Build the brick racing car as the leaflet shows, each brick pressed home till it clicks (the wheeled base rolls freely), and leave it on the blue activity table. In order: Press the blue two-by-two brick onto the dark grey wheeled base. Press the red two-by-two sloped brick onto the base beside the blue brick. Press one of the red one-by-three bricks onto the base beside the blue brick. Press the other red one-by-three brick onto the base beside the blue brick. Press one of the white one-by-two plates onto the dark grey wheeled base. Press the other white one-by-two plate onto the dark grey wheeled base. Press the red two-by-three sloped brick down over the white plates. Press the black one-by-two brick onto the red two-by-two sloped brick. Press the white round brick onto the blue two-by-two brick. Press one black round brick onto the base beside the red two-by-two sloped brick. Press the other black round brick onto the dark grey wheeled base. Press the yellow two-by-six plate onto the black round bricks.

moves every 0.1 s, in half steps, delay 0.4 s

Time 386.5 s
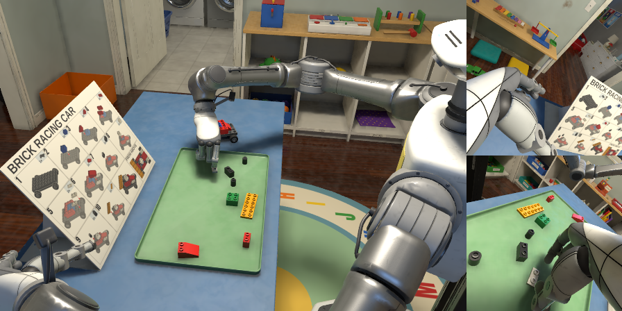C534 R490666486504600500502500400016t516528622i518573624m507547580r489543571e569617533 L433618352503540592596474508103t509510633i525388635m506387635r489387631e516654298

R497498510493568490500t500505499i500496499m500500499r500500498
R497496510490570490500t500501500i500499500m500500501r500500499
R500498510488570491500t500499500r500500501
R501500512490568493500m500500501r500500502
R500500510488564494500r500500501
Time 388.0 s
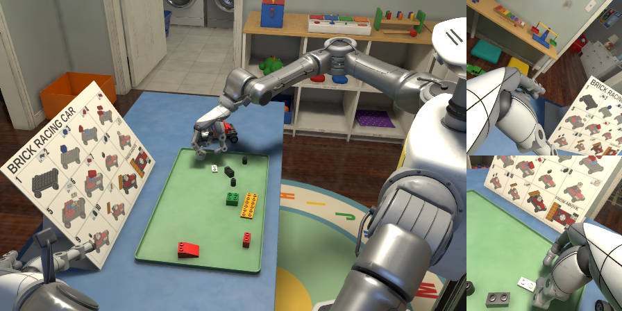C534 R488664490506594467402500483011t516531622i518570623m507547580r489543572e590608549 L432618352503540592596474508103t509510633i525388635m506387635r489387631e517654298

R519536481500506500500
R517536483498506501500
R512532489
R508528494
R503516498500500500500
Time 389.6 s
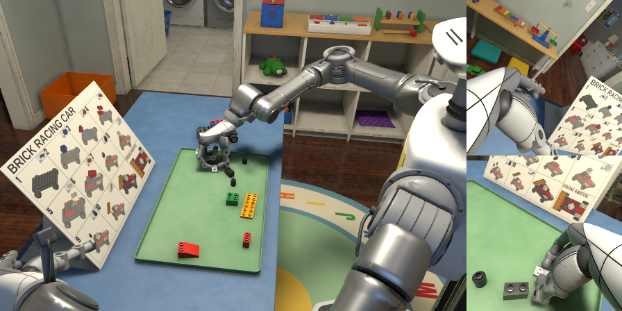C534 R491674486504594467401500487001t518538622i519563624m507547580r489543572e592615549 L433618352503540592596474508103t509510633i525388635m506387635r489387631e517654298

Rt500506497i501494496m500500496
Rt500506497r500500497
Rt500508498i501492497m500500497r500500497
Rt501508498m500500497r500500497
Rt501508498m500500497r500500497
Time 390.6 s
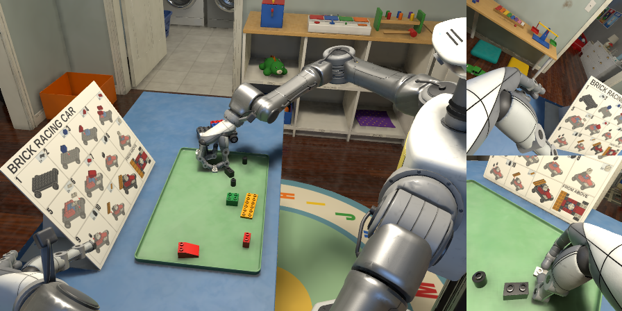C534 R491673486504594467401500487001t518538623i519563625m507547573r489544564e592615549 L433618352503540592596474508103t509510633i525388635m506387635r489387631e517654298

R499462518500514500500
R496470528500522500500t500507498m500501498r500502499
R494484539500530500500
R492490543500536500500
R492492546501538502500
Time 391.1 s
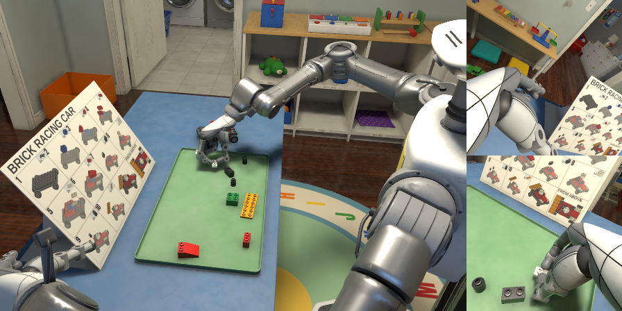C534 R491667488503594467400500492001t518538622i519563625m507547569r489545561e593611550 L432618352503540592596474508103t509510633i525388635m506387635r489387631e516654297

R492492546501538502500
R493494548500540500500
R493492548500540500500t500508497m500501500
R490492547501540502500
R490492547501538502500e496498498
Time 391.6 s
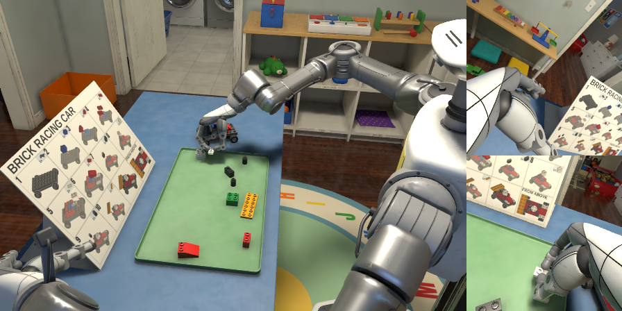C534 R488663500491594468404500527001t518538623i519563625m507548568r489547560e596612552 L433618352503540592596474508103t509510633i525388635m506387635r489387631e517654297

R492494546500538500500t500508497e489494496
R492492546500538500500t500507497e486494495
R492494546501540502500t500507498
R492494546503540500500t500507498
R489490545502540499500t500507498i502492496
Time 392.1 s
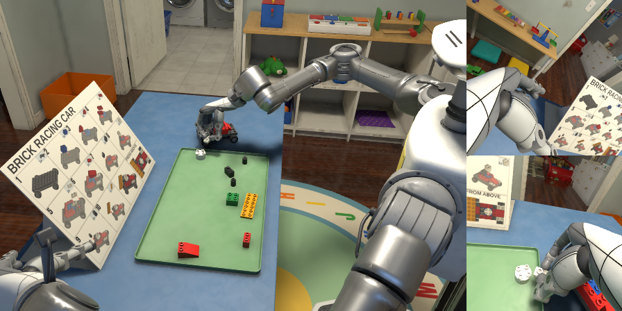C534 R485661512481594472417500556002t518538623i519563625m507549568r489547560e597613552 L432618352503540592596474508103t509510633i525388635m506387635r489387631e517654297

R490492544500538500500t500508497
R490492544501538502500t500508497
R490492544503538500500t500508497
R491492542502536499500t500508497e471490484
R492498536500532500500t500508497e472490486
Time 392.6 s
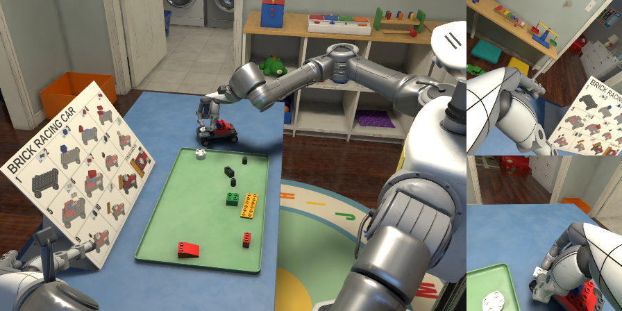C534 R481659525472594481445500583002t517538623i519563624m507549568r489547560e593614550 L432618352503540592596474508103t509510633i525388635m506387635r489387631e516654297

R494506529500526500500
R497522520502516499500
R500526510503508500500
R502522503501504502500
hold
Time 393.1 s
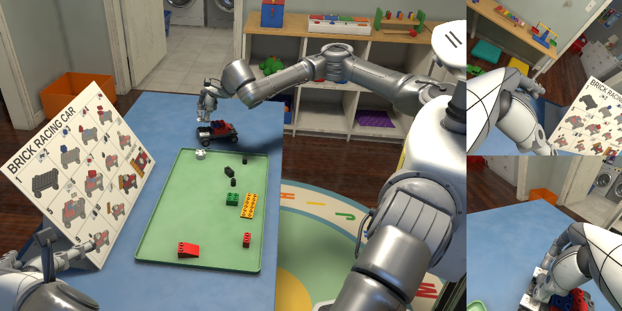C534 R478658535468594490470500596002t517538623i520563624m507549568r489547560e587613547 L432618352503540592596474508103t509510633i525388635m506387635r489387631e516655297

R503502500
hold
R503502500
hold
R503506500499502498500
R501512502497506500500
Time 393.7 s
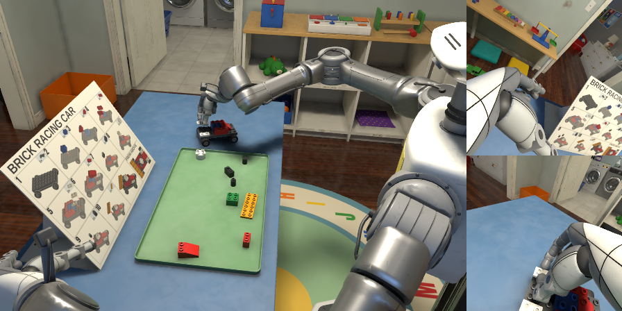C534 R478662536467594491473499596002t517538623i520563624m507549568r489547560e587615547 L433618352503540592596474508103t509510633i525388635m506387635r489387631e516654297

R501516502497506500500
R503518500
R503514500
R503512500
R503508500
hold
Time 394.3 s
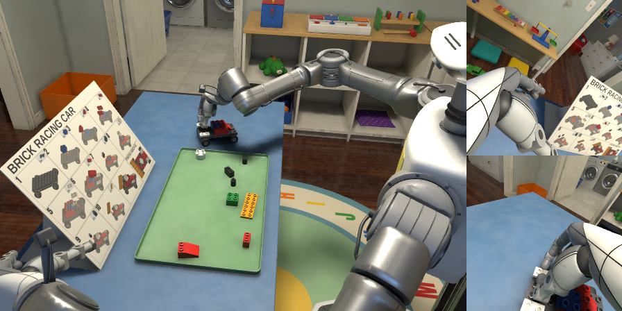C534 R478665536468594491476501597002t517538623i520563624m507549568r489547560e586617546 L432618352503540592596474508103t509510633i525388635m506387635r489387631e516654297

hold
hold
R501506502t501509497
R501508502t501509497i501492496
R503510500t501509497
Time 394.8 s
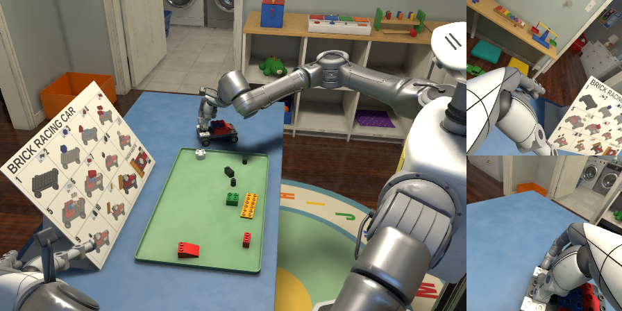C534 R478666536467594491476501597002t518538623i520563624m507549568r489547560e586618546 L433618352503540592596474508103t509510633i525388635m506387635r489387631e516654297

R503512500503502500500
R503512500
R502512499504502502500
R504514499
R504516499503500500500
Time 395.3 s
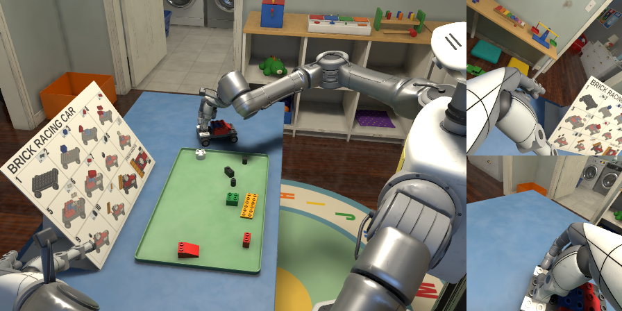C534 R478667536467594492477500597002t517538623i519563624m507549568r489547560e585618546 L433618352503540592596474508103t509510633i525388635m506387635r489387631e516654297

hold
hold
R503508500496500498500
R501502502493498498500
R501500502
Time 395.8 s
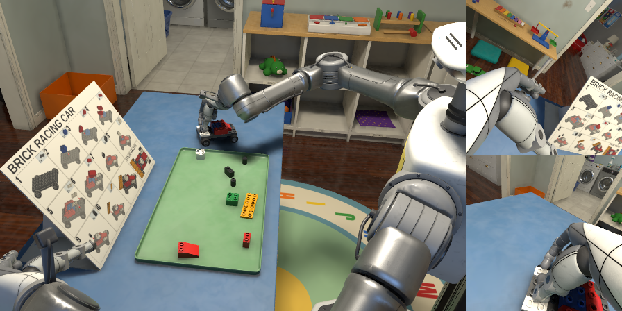C534 R478667536466594495477497597002t518538622i520563624m507549568r489547560e585619546 L433618352503540592596474508103t509510633i525388635m506387635r489387631e516654297

hold
hold
hold
Rt501505498i500496498
Rt500500499i500499500
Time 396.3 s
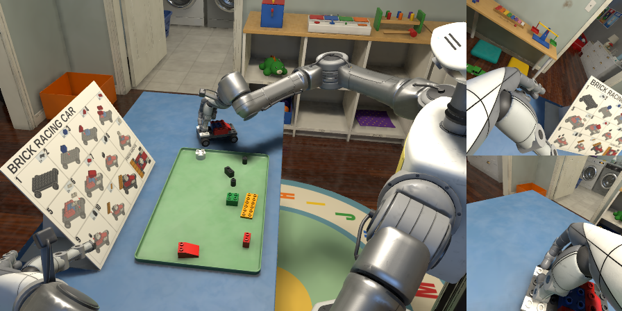C534 R478667536467594492476500597002t517538623i519563624m507549568r489547560e586619546 L432618352503540592596474508103t509510633i525388635m506387635r489387631e516654297

Rt500499500i500501500
Rt500499500
Rt500498500i500502500
Rt500497500i500503500m500499502r500499502
Rt499495500i499506500m500498507r500497506
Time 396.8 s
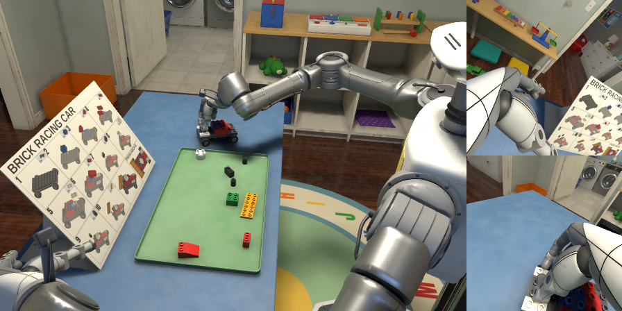C534 R478667536467594492476500597003t517537623i519563624m507549568r489547560e586619546 L433618352503540592596474508103t509510633i525388635m506387635r489387631e516654297

Rm500498508r500497507
Rt500498500i499503500m500499508r500498507
Rm500500506r500499505
R503490498499498498500
R502470493499496498500r500500502
R501460474500484497500t499497500i499503500e494466499
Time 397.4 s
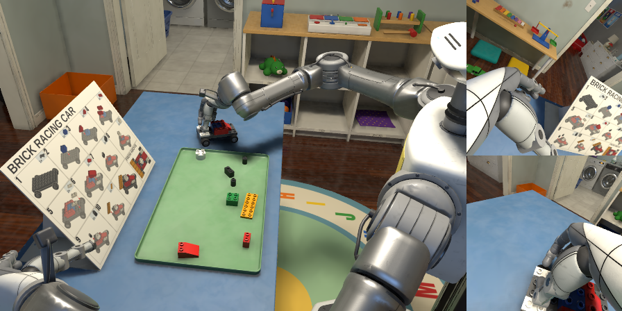C534 R478667536467594492476500597009t517532623i518569624m507547576r489544568e586619546 L433618352503540592596474508103t509510633i525388635m506387635r489387631e516654297

R500468446502464493500t499494500i499506500
R498484420504448489500t499491500i499509500
R497496405506438488500
R497500398509434488500
R498502400510434490500e481482487
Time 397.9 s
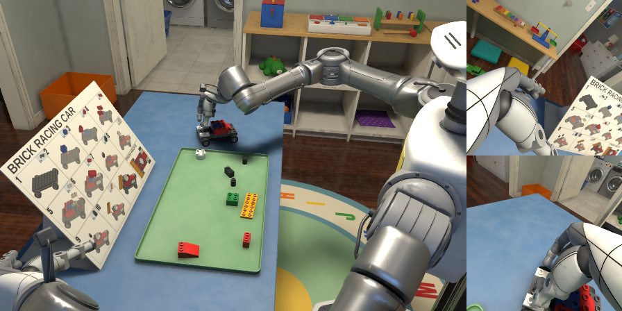C534 R478660530471595488464501593014t516530623i518572624m507547580r489543571e586614546 L433618352503540592596474508103t509510633i525388635m506387635r489387631e516654297

R497504398510434490500e474482485
R497504395511432492500e470482480
R497500395511432494500e469484478
R500504396511434494500e465484473
R500504396512434496500e462482468
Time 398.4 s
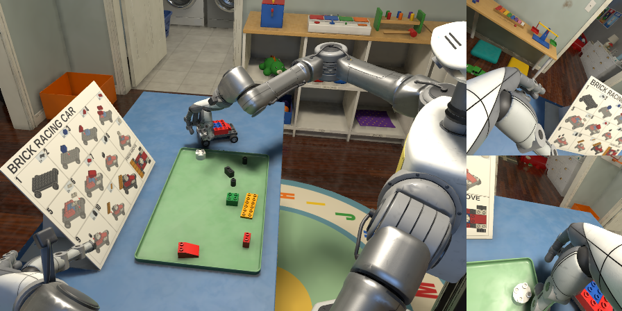C534 R477660504490598486419500558024t515523623i517579624m507547580r489543571e581610543 L433618352503540592596474508103t509510633i525388635m506387635r489387631e516655297

R501502393512434499500
R501502393513434501500
R502504394512434503500
R502504394514432505500
R502504394512434506500
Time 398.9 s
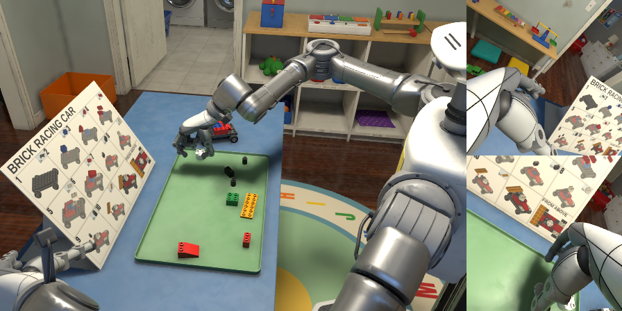C534 R477661477501600495400501501024t515523623i517579624m507547580r489543571e572606536 L432618352503540592596474508103t509510633i525388635m506387635r489387631e516654297

R502502394510434507500e454484444
R503502396509434508500e460480445
R503502396508434511500
R504504398508436511500
R504504398507434512500
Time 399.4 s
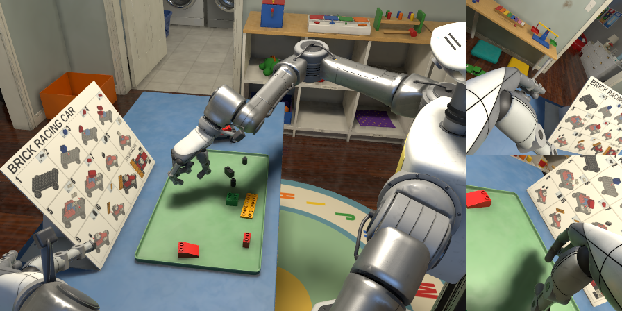C534 R476662449496600507417501444024t515523623i517579624m507547580r489543571e561603524 L432618352503540592596474508103t509510633i525388635m506387635r489387631e516654297

R504504398505434514500
R503504403502436513500
R504502410502440513500
R504502425501450512500
R504502445500464510500
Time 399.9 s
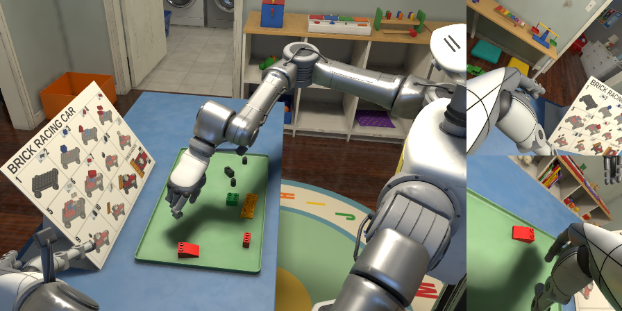C534 R476662422481598508464501407024t515523623i517579624m507547580r489543571e550602508 L433618352503540592596474508103t509510633i525388635m506387635r489387631e516655297

R503502468499478506500
R503500488500490503500
hold
R503500500
hold
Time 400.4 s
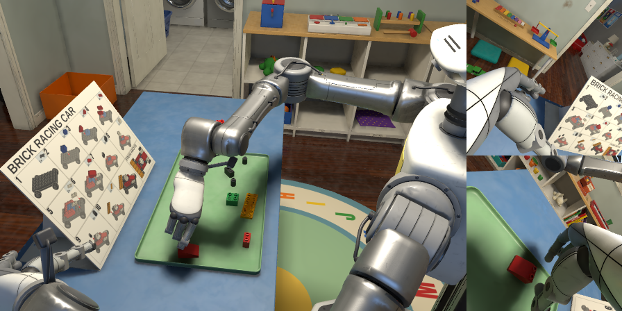C534 R475663404471596499503500400024t515523623i517579624m507547580r489543571e544607495 L432618352503540592596474508103t509510633i525388635m506387635r489387631e516655297

R503510500
R502524503e496508495
R502536503e496512495
R504538502
R503536500
R503526500
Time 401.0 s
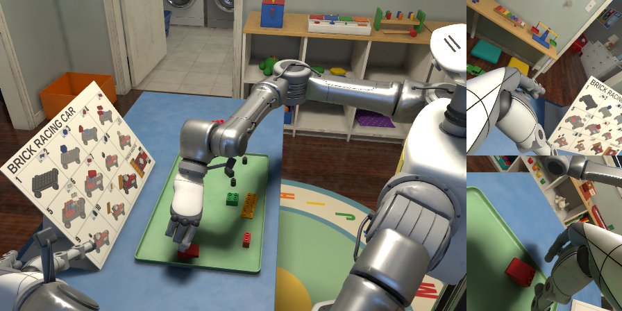C534 R475664404470595499504500400024t515523623i517579624m507547580r489543571e544609495 L433618352503540592596474508103t509510633i525388635m506387635r489387631e516654297

R503518500
hold
R503502500500500500500
Rt500503500i500498500
Rt501506500i500494500
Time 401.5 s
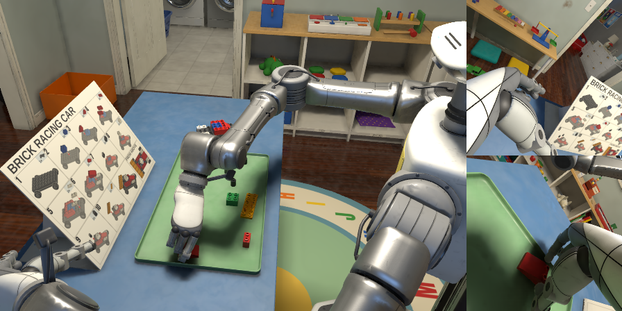C534 R475672404470596499504500400024t515523623i517579624m507547580r489543571e544613495 L432618352503540592596474508103t509510633i525388635m506387635r489387631e516654297

hold
Rt501506500i501494500
Rt501505500i501494500
Rt500503499i500497499
Rt500506498i501494497m500500498r500500498
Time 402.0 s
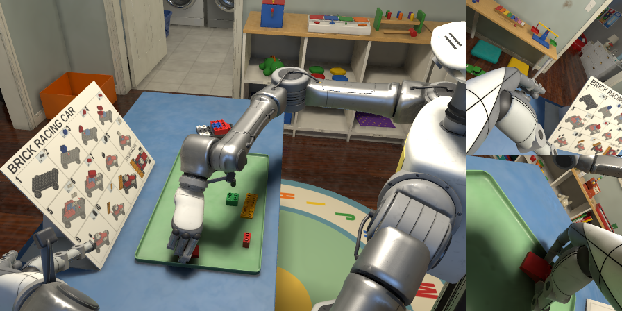C534 R476673404471596499504500400017t516528623i517574624m507547580r489543571e544613495 L433618352503540592596474508103t509510633i525388635m506387635r489387631e516654297

Rt501509497i502491496m500500496r500500497
Rt501509497r500500497
Rt501510498i502491497m500500497r500500497
Rt501509498i501491497m500500497r500500497
Rt501509498m500500497r500500497
Rt501509498m500500497r500501497
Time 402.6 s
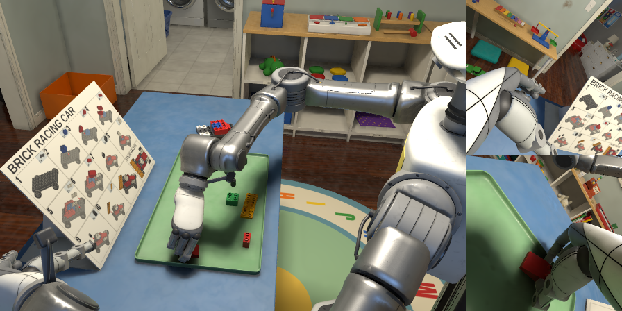C534 R475673404471596499504500400014t516529622i518572624m507547577r489544569e544613495 L432618352503540592596474508103t509510633i525388635m506387635r489387631e516654297

R503498500t501509498m500500497r500501497
R503484500
R502470506500504500500t501509498m500500497r500501497
R504464529500518500500
R507466557500536500500
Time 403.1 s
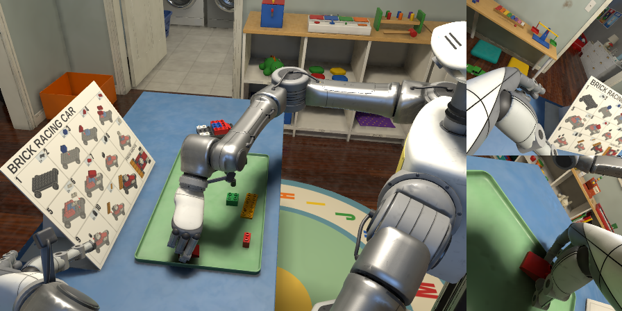C534 R475673404471596499504500400014t516530622i518572624m507547572r489544564e544613495 L433618352503540592596474508103t509510633i525388635m506387635r489387631e516654297

R508476581500554500500t501509498m500501499r500501499
R512488593500564500500
R510494597498566501500
R509496600498568501500
R508496598500568500500
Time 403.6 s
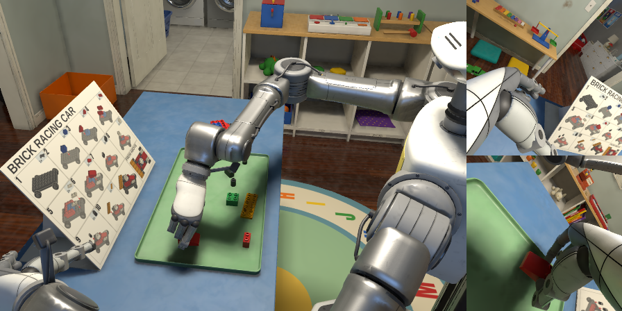C534 R476665412471596505485500401014t516530622i518572624m507547569r489545561e548605504 L432618352503540592596474508103t509510633i525388635m506387635r489387631e516654297

R508494598500568500500
R506494600500568500500
R507494601502568499500
R507494601502568499500
R506496602502568499500
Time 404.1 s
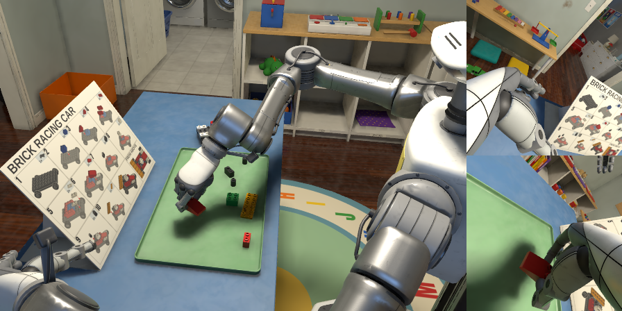C534 R478663439478596520431499427014t516530622i518572624m507548568r489546560e558607521 L433618352503540592596474508103t509510633i525388635m506387635r489387631e516654297

R506496602502568499500e511486512
R506494602502570499500
R506494602503570498500
R506496602503568498500
R507496604502568499500
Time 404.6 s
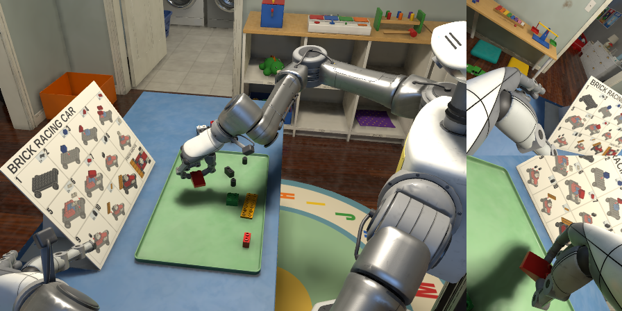C534 R480661466494596528402499480014t516530622i518572624m507548568r489546560e564608528 L433618352503540592596474508103t509510633i525388635m506387635r489387631e516654297

R507494604502568499500
R507494604502568499500e498490497
R507494604503568498500
R507494604502570499500
R507494604500568497500e489494488
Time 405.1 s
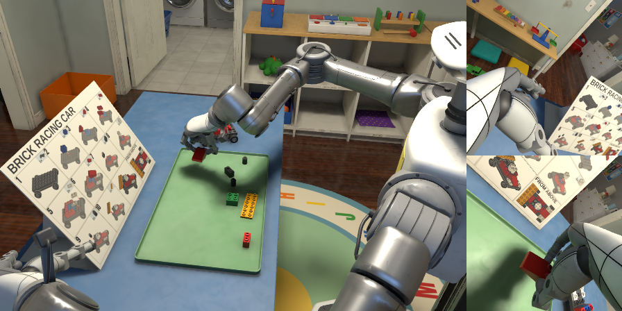C534 R482659495513596525412500547014t516530622i518572624m507548568r489546560e566607531 L433618352503540592596474508103t509510633i525388635m506387635r489387631e516654297

R508498596500562497500e485476483
R508498586502556499500e487464482
R507502564502542499500e486468481
R505504544502528499500e488484484
R503506520502514499500e491496487
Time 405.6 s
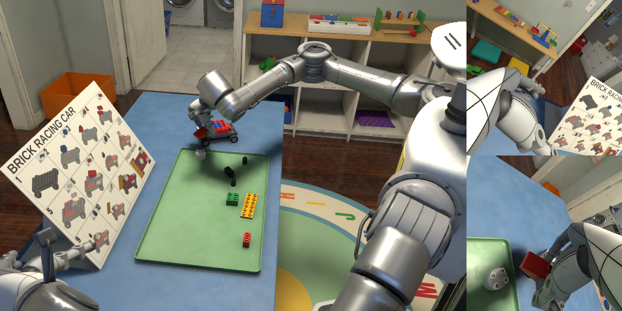C534 R484658522526596513454500589014t516530622i518572624m507548568r489546560e565604530 L432618352503540592596474508103t509510633i525388635m506387635r489387631e516654297

hold
hold
hold
R503502500
hold
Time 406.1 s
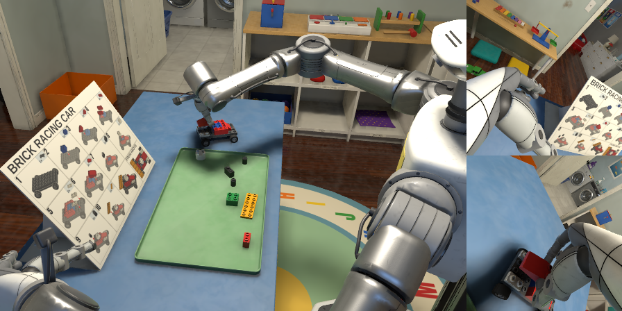C534 R485658532529596507476500597014t516530622i518572624m507548568r489546560e564600527 L432618352503540592596474508103t509510633i525388635m506387635r489387631e517654297

hold
R503502500
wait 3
R506510501
R507520502
R505522504
R504520502
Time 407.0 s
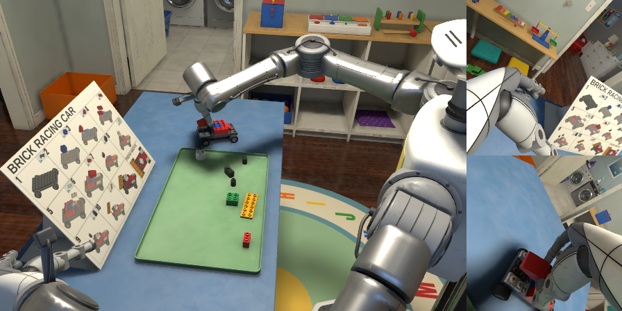C534 R485659532529595508475500597014t516530622i518572624m507548568r489546560e564601527 L433618352503540592596474508103t509510633i525388635m506387635r489387631e517654297

R504516499
R506514501
R504510502
R503510500
R503506498
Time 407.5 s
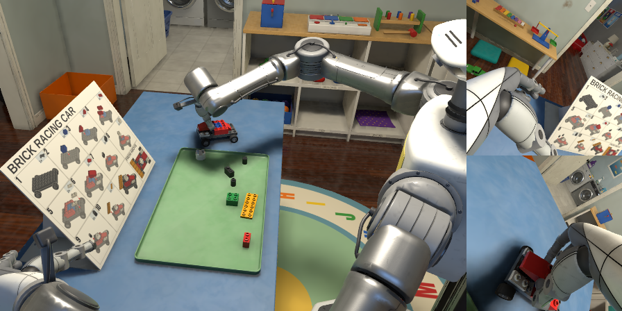C534 R486664532529595508475500597014t516530622i518572624m507548568r489546560e564603528 L432618352503540592596474508103t509510633i525388635m506387635r489387631e517654297

R505504496
hold
R503502498
R503504500
hold
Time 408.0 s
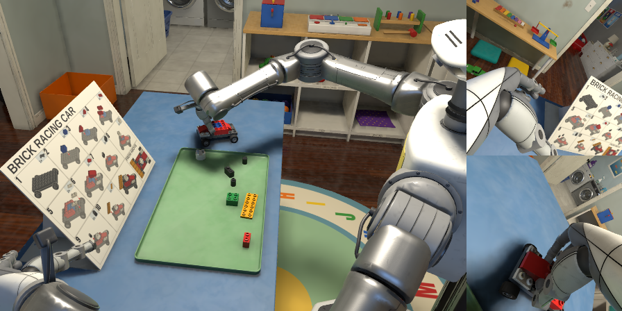C534 R486665532529595508475500597014t516530622i518572624m507548568r489546560e564604528 L432618352503540592596474508103t509510633i525388635m506387635r489387631e517654297

R502504503
hold
hold
hold
Rt501507498i501493498
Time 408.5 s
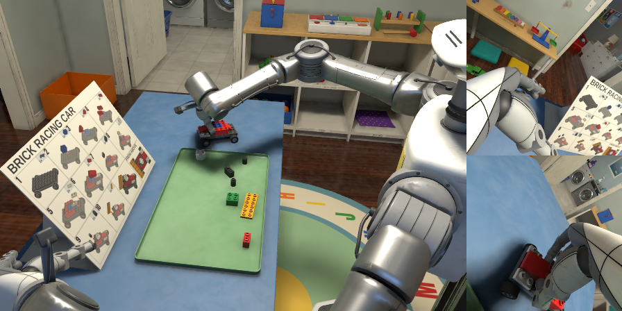C534 R486665532529595508475500597014t516530622i518572623m507548568r489546560e564605528 L433618352503540592596474508103t509510633i525388635m506387635r489387631e517654297

Rt500502499i500498499
Rt500499500i500501500
hold
Ri500501500
Rt500499500i500501500
Rt500498500i500503500
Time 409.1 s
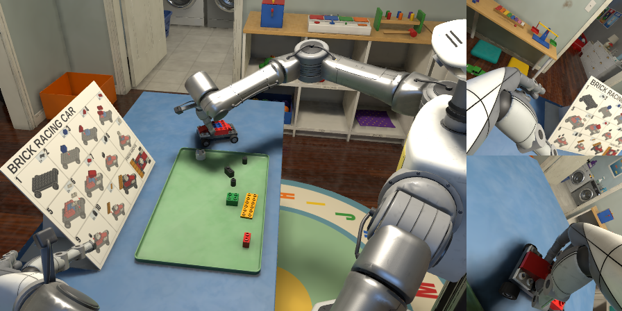C534 R486665532529595508475500597016t516528622i518573623m507548568r489546560e564605528 L433618352503540592596474508103t509510633i525388635m506387635r489387631e517654297

Rt500497500
hold
R499494498500498500500t500499500m500499504r500499504
R495490496501498502500m500500506r500499506
R488490494501498502500m500500506r500499506
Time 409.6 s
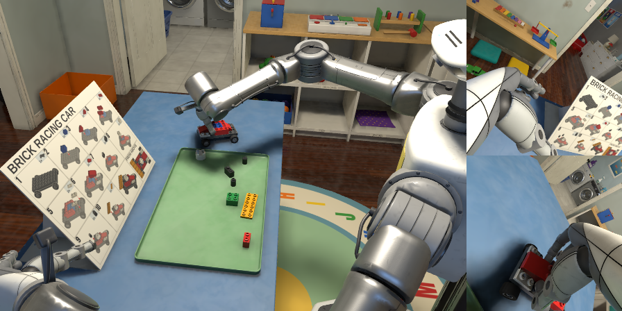C534 R486666532529595508475500597020t516526622i518576623m507548568r489546560e564605528 L432618352503540592596474508103t509510633i525388635m506387635r489387631e517654297

R484494492501496502500m500500507r500499506
Ri499500500m500500506r500499505
R499500498r500499504
R503500500501500502500
Rt500503500i500497500
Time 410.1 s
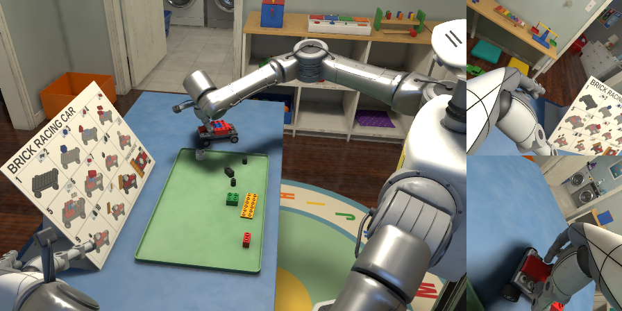C534 R483664531528596509473499596021t515525622i518576623m507547575r489545567e562604526 L433618352503540592596474508103t509510633i525388635m506387635r489387631e517654297

Rt501505500i501495500
hold
R503502500t501505500i501495500
Rt500502499i500498499
Rt500504499i500495498m500499499r500500498
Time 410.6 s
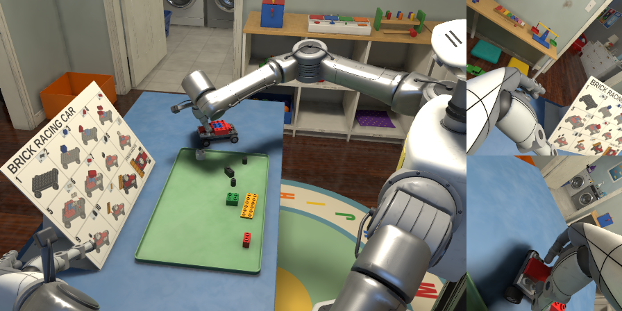C534 R482663531527596510473498596016t516528622i518573624m507548580r489544571e562604526 L433618352503540592596474508103t509510633i525388635m506387635r489387631e517654297

Rt500505499m500499498r500500497
Rt500506499i501494499m500500497
Rt500507498i501493498m500500497r500500498
Rt500507498i501492497m500500497r500501498
Rt500508498i501491497r500501498
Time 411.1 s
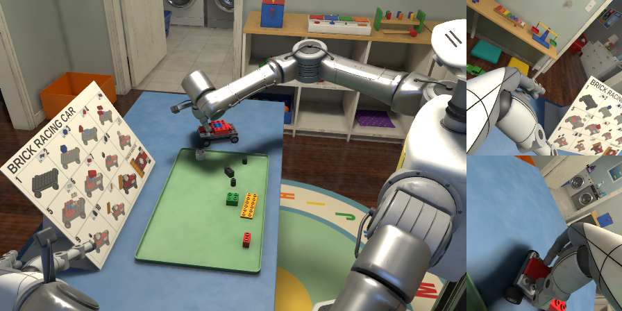C534 R483663531527596510473498596012t516530622i518571623m507547578r489544569e562604526 L433618352503540592596474508103t509510633i525388635m506387635r489387631e517654297

Rt501509498m500500498r500501498
Rt501510497i502490496r500500498
Rt501511497i502489496m500501498r500500498
R503504500t501511496i502488495m500501498r500500498
R503506500t501512496i502487495m500501497r500501498
R503508500t501513496r500501498
R503510500t501514496i503486494m500500498
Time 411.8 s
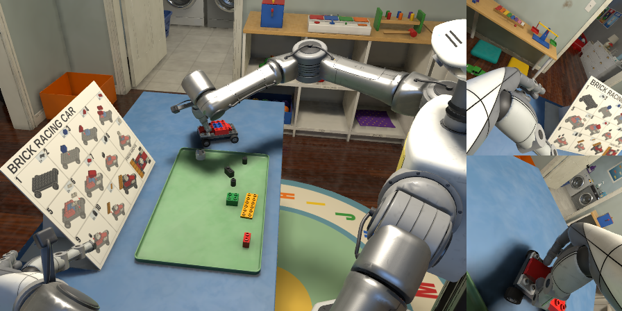C534 R482663531527596510473498596012t516531622i518571624m507547574r489545565e562604526 L433618352503540592596474508103t509510633i525388635m506387635r489387631e517654297

Rt501514496i503485494m500500498r500500498
R503512500503500500500t501515495i503484493
R504514499t501515495m500500498r500501498
R504514499t501515495
R504516499500498500500t501516495i502483493
R504516499503498500500t501517495i502482492
